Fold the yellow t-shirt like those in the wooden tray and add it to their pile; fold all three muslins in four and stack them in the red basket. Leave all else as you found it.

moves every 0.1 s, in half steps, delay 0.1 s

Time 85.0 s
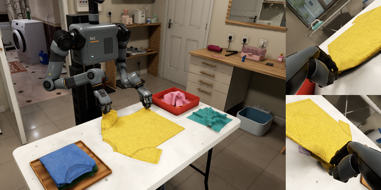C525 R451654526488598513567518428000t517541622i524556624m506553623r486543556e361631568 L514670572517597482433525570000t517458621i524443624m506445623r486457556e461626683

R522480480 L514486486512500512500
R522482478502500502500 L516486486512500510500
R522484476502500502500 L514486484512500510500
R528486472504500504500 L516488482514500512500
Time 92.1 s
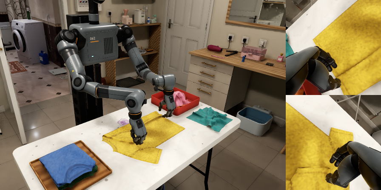C525 R496664479467588535560548436030t517524624i526570624m506570625r487540566e421611525 L538665546465586537441449562030t517476623i526430624m506430625r487460567e505623625

R508474488488500490500 L510474490490500490500
R510472488490500488500 L510470488488500490500
R510474490490500490500 L510470488490500490500
R506484494494500494500 L506482494494500494500
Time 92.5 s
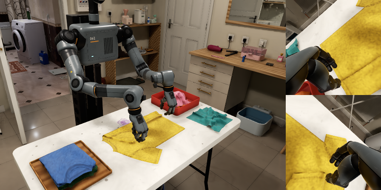C525 R499659476474593528563538432030t517524624i526570624m506570625r487540566e418613525 L541660544472591530437459566030t517476623i526430624m506430625r487460567e505623627

R502494498498500498500
hold
L500500500
hold
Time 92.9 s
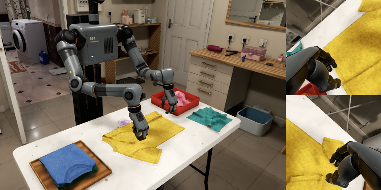C525 R499657476477594525564534431030t517524624i526570624m506570625r487540566e418613525 L542657543475593527436463567030t517476623i526430624m506430625r487460567e505623628

R500498500 L500498500
Re500506498 L500498500e504506500
Re500514496 Le504514498
Re500520496 Le504520496
Re502522494 Le506522494
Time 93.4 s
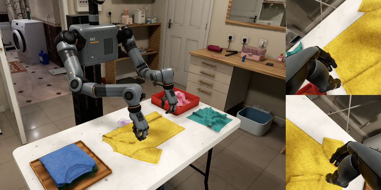C525 R500657476477594525564534431030t517524624i526570624m506570625r487540566e418614525 L542657543475593527436463567030t517476623i526430624m506430625r487460567e506625627

R500498500e502526494 Le506526494
Re504528494 Le506530492
Re504530492 Le508532490
Re504532492 Le508532490
